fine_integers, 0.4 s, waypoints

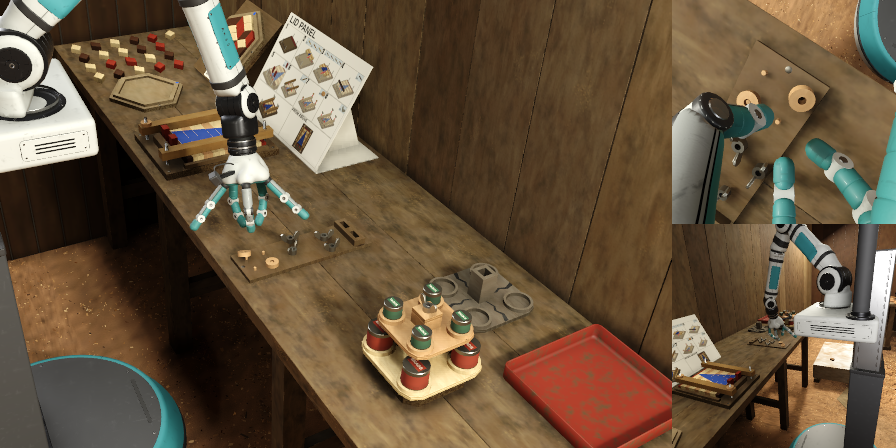R 436 -205 885, -3 -33 -94, 36 88 -32, 37, tips 0 -26 146, 113 -37 129, 16 21 147, -15 21 147, -113 -36 129. Base. Camera -96 -1494 1827, 41 72 -56, 88 -47 5
43602,-20523,88528,5714,30156,-5223,3681,0,-2641,14646,11319,-3657,12880,1555,2129,14694,-1545,2146,14685,-11260,-3645,12946,0,0,0

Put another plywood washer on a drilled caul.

43735,-21072,88482,5677,30089,-5379,3694,0,-2650,14646,11294,-3642,12905,1569,2132,14690,-1544,2161,14681,-11194,-3631,12996,-4,16,-2
